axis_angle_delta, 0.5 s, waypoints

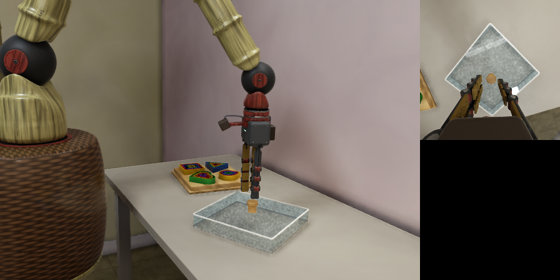R 509 -286 103, 0 2 -100, -37 -93 -2, 40. Base. Camera -90 -1054 446, 51 83 -22, 86 -52 2

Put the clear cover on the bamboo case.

position: 0.0 -0.5 -0.1; rotation: -0.65 -0.06 0.76 0.7
base: 0.0 0.0 0.0
